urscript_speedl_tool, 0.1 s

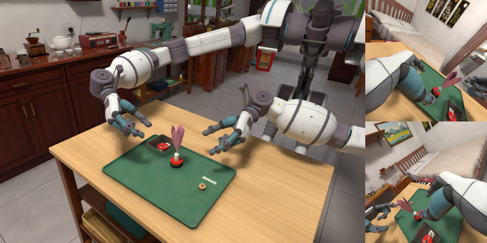R -120 408 658, 84 50 -19, -22 1 -98, 28, tips 22 24 153, 22 91 155, 9 54 92. L 111 445 646, -88 46 -10, -12 0 99, 61, tips 21 -3 153, 21 -113 155, 9 -54 93. Camera 548, 2 50 87, 100 -3 0

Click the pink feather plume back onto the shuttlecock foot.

speedl(in_tool([0.000, 0.001, 0.001, 0.00, 0.00, 0.00]), a=5) # right
rq_move(195) # right
set_thumb([0.000, 0.000, 0.000]) # right
set_index([0.000, 0.000, 0.000]) # right
set_middle([0.000, 0.000, 0.000]) # right
speedl(in_tool([0.000, -0.001, 0.000, 0.00, 0.00, 0.00]), a=5) # left
rq_move(126) # left
set_thumb([0.000, 0.000, 0.000]) # left
set_index([0.000, 0.000, 0.000]) # left
set_middle([0.000, 0.000, 0.000]) # left
